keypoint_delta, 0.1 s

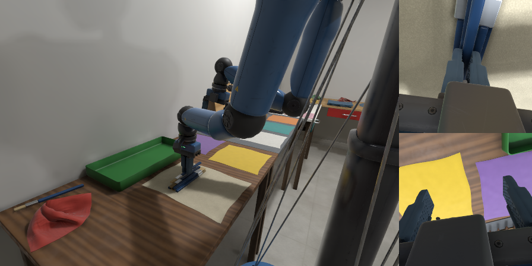R 74 233 931, -12 99 7, -83 -14 53, 94. L -32 411 750, 1 100 0, 84 -1 -54, 11. Base. Camera 456, 1 32 95, 100 -4 0

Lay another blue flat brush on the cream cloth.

R500500500 L500503501492500505510499494 B500500500
